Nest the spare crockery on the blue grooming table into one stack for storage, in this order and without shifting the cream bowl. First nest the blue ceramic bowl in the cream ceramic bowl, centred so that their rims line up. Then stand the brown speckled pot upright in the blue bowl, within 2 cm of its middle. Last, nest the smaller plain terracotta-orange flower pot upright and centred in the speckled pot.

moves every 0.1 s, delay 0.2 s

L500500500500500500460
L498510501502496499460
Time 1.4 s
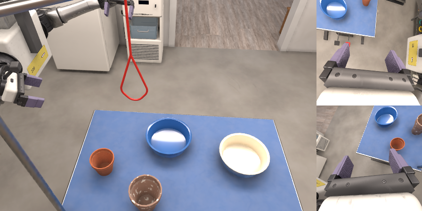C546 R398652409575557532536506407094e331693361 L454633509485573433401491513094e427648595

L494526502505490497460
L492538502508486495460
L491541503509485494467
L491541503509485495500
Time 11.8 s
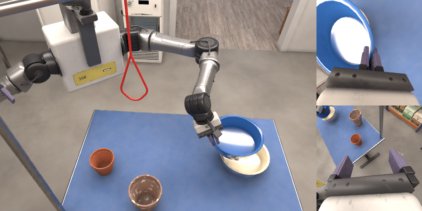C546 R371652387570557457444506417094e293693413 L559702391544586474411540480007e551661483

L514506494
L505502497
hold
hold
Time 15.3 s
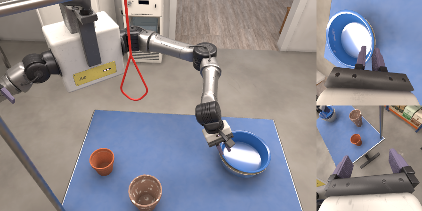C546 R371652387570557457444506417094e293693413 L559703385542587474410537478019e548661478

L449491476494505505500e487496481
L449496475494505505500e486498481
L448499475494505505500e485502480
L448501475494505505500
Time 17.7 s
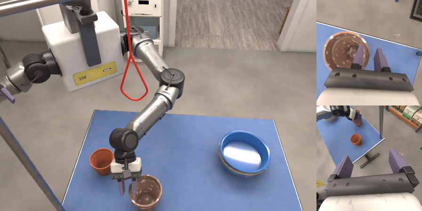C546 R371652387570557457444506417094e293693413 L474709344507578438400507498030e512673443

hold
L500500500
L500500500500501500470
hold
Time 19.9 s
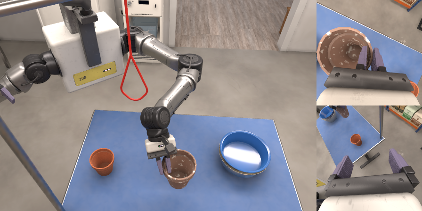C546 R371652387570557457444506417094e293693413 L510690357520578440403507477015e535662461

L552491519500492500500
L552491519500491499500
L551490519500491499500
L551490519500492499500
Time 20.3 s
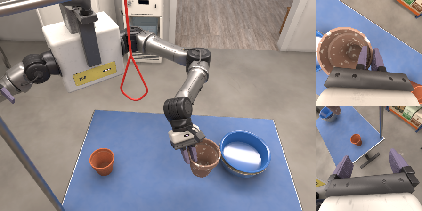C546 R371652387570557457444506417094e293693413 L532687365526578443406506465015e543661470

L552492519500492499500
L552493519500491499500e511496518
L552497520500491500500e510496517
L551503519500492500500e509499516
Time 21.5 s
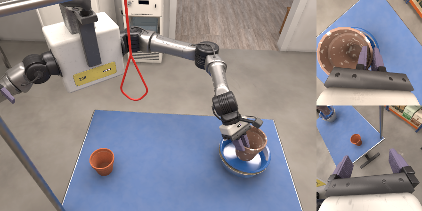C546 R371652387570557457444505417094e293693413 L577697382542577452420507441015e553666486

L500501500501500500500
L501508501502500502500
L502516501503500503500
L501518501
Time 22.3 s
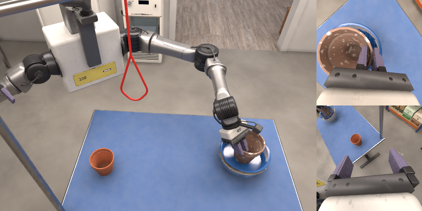C546 R371652387570557457444506417094e293693413 L577704383539580455419505441015e553670485

hold
hold
L500500500500500500510
L500500500500500500509
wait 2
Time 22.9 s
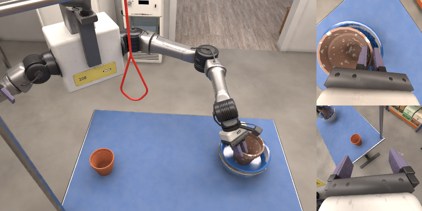C546 R371652387570557457444506417094e293693413 L577706383538580454419505441015e553670485

hold
hold
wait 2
L494483499500501500500
L485468499500502500500
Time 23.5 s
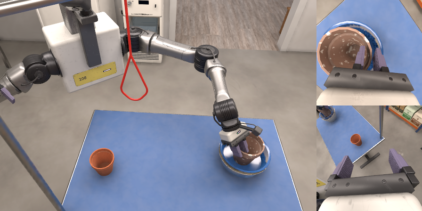C546 R371652387570557457444506417094e293693413 L577706383539580455419505441024e553670485

L469466498501505500500
L454479498502508501500
L443490498502510501500
L440498499502510502500
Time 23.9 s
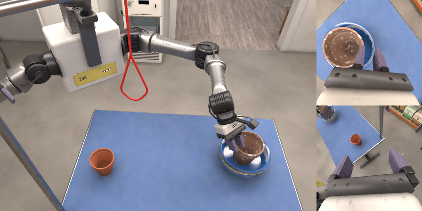C546 R371652387570557457444506417094e293693413 L566694382535581453416506447024e552665485

L440503499502510502500e497497494
L440506498502510502500e495498490
L440507498502510501500e494499489
L441509499503510501500
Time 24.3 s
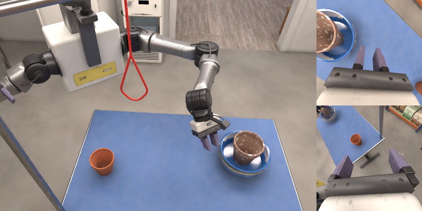C546 R371652387570557457444505417094e293693413 L541694382527583451409505459024e551664483

L441507500502511501500
L441507499502511502500
L441507499502510502500
L440507499502510502500
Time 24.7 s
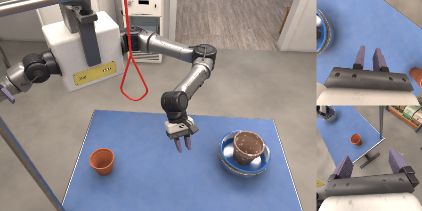C546 R371652387570557457444506417094e293693413 L513698381517585450403505475024e547665476

L441507499502510501500
L441506499502510501500e481498476
L441506500502510501500
L441506500502510502500
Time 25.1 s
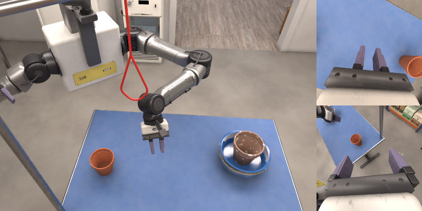C546 R371652387570557457444505417094e293693413 L492701381510586450401504487024e540666466

L440507500502510502500
L441507499502510502500
L441507499502511501500
L442506500502510501500
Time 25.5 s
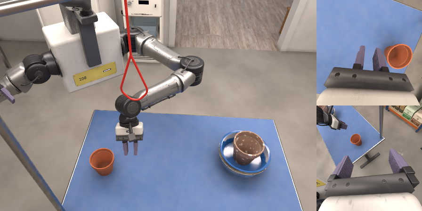C546 R371652387570557457444505417094e293693413 L467703381501588452400502502024e530667455

L447506500502509501500
L456505500501508501500
L474503500501505501500
hold
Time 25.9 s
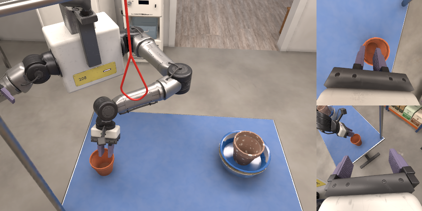C546 R371652387570557457444505417094e293693413 L444706381493589455401500516024e517668446

hold
L501500500
L500502500
L499512500499500500500
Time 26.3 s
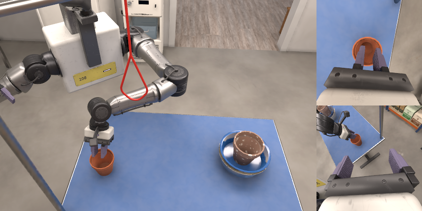C546 R371652387570557457444506417094e293693413 L443706381492589455401500517024e516669445

L498522501
L498525501
L499523500
L500519499
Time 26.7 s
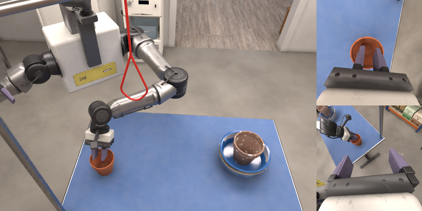C546 R371652387570557457444506417094e293693413 L443713381492589455401500517024e516673445

L500514500
L500508500e501501501
hold
hold
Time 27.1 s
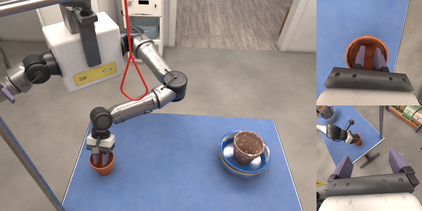C546 R371652387570557457444506417094e293693413 L442719381492589455401500517024e515676445

hold
L500500501500500500540
L500499500500500500540
L500499500500500500540
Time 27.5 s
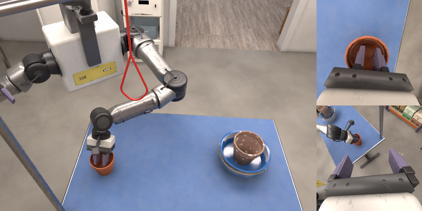C546 R371652387570557457444506417094e293693413 L443719381492589455401500517024e515676445

L500500500500500500540
L500500500500500500540
L500500500500500500534
L500500500
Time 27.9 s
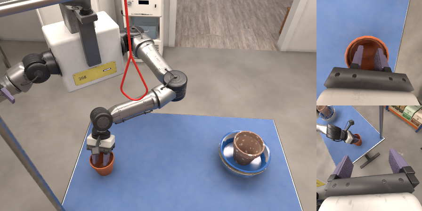C546 R371652387570557457444506417094e293693413 L443719381492589455401500517040e515676445

hold
hold
hold
hold
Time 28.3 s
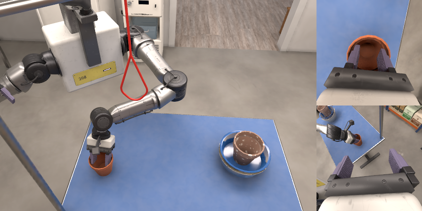C546 R371652387570557457444506417094e293693413 L443719381492589455401500517047e515676445

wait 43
L502485500
L507471500
L521462501500496500500
L536465502500493500500
L546470503500491500500
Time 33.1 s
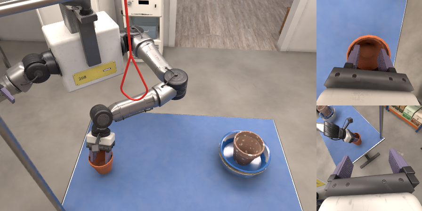C546 R371652387570557457444505417094e293693413 L445712381492589455401500516047e518671446

L551478503500491500500
L553484503500490500500
L555486503500490500500
L555487503500490500500
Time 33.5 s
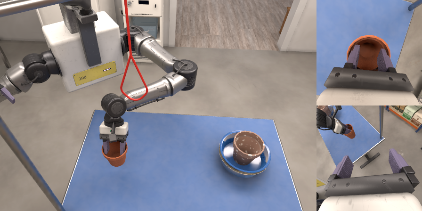C546 R371652387570557457444506417094e293693413 L464701382498589454400500504047e530666455

L555489503500491500500e524491526
L555489503500491500500e523492527
L555489503500491499500
L555488503500490499500
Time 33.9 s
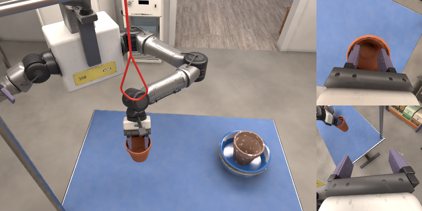C546 R371652387570557457444506417094e293693413 L486696383504589454401499490047e540663466

L555489503500490500500
L555489503500490500500
L556489503500490500500
L554489503500491500500
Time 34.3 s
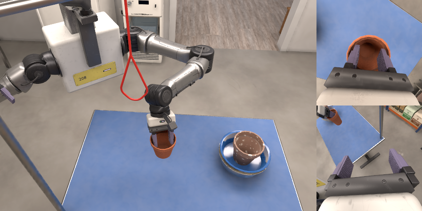C546 R371652387570557457444506417094e293693413 L509691385511589455403500476048e547662476

L555489504500491500500
L555488504500491500500
L555488504500490499500
L555489503500490499500e504492509
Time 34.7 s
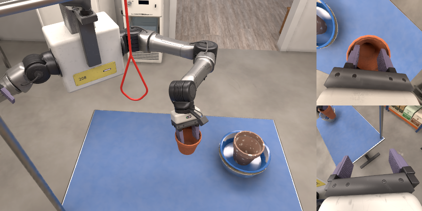C546 R371652387570557457444506417094e293693413 L532687386516589457407499464048e551661483

L555489503500490500500
L555489504500491500500
L555490504500491500500
L555493504500490499500
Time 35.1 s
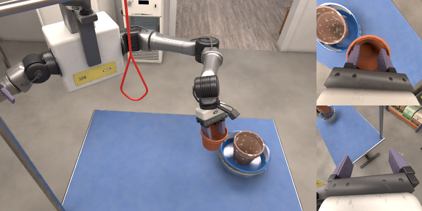C546 R371652387570557457444506417094e293693413 L555682388522589460413500451048e552658486

L555497503500490499500
L552507503500491500500
L545518503500491500500
L528526502
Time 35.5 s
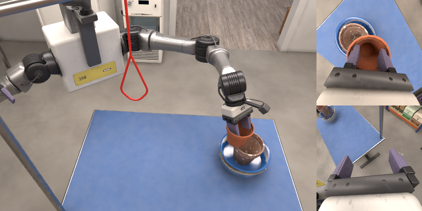C546 R371652387570557457444506417094e293693413 L578680389528589464420500440048e551658484

L512527500500497499500
L502518499
L500507499
hold
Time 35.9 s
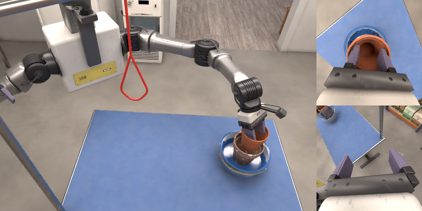C546 R371652387570557457444506417094e293693413 L588690390530589466425500434048e551662483

hold
hold
hold
hold
hold
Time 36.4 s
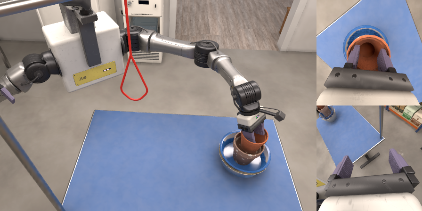C546 R371652387570557457444506417094e293693413 L588691390530589466425500434048e551662483

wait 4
L499516502501500501500
L498532504502500502500
L498538504
L499530502
L500521500
L501515500
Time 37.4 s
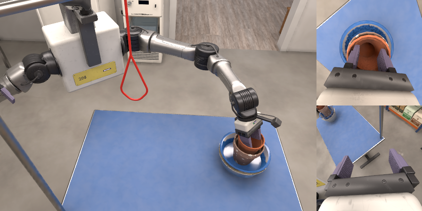C546 R371652387570557457444506417094e293693413 L587704391529590467425500434048e552668485

L500508500
hold
hold
hold
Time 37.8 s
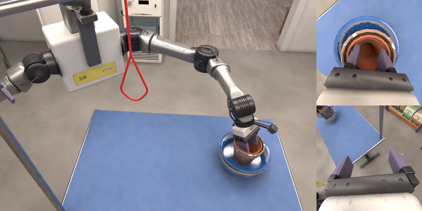C546 R371652387570557457444505417094e293693413 L587708391529590467425500434048e552671485

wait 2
L500499500500500500490
L500499500500500500490
L500499500500500500490
hold
L500500500500500500490
hold
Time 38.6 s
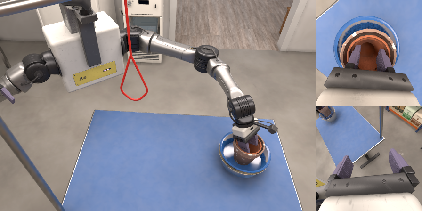C546 R371652387570557457444506417094e293693413 L587708391529590467425500434038e552670485

hold
hold
hold
hold
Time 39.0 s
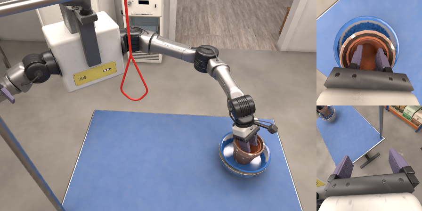C546 R371652387570557457444506417094e293693413 L587708391529590467425500434028e552670485

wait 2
L500488500
L500475500
L501465499
L501467500
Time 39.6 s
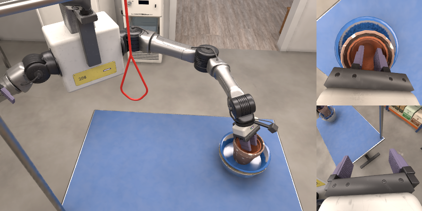C546 R371652387570557457444506417094e293693413 L587703391529590467425500434028e552668485

L500478500
hold
hold
hold
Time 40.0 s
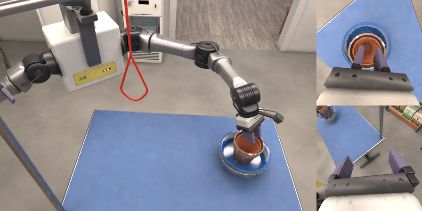C546 R371652387570557457444506417094e293693413 L587694391529590467425500434028e552664484

L488493513500500500540
L476486527500500500540
L470481536500500500540e516490541
L470482535500500500540
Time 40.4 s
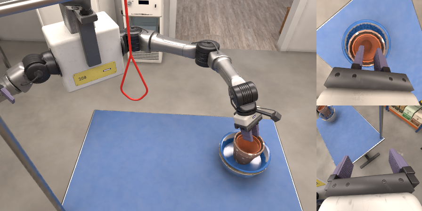C546 R371652387570557457444505417094e293693413 L583691396529590467425500434028e555663491

L473484530500500500540
L479488524500500500540
L488493514501500501540
hold
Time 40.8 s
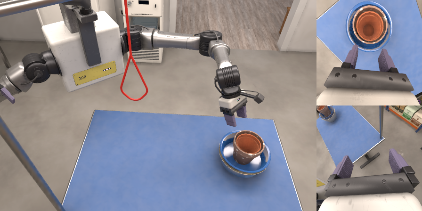C546 R371652387570557457444506417094e293693413 L571685409530590467425500434068e559660504

hold
L500500500500500500500
hold
hold
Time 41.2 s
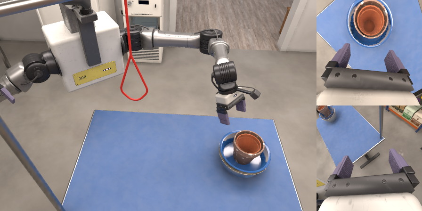C546 R371652387570557457444506417094e293693413 L571684410529590467425500434094e559660505

hold
hold
hold
hold
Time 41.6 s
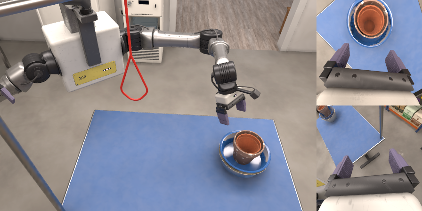C546 R371652387570557457444506417094e293693413 L571684410529590467425500434094e559660505

hold
hold
hold
hold
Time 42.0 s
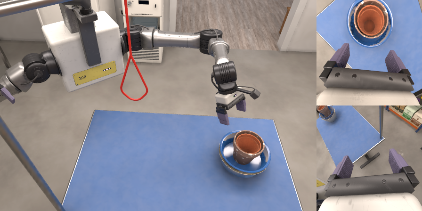C546 R371652387570557457444506417094e293693413 L571684410529590467425500434094e559660505

done
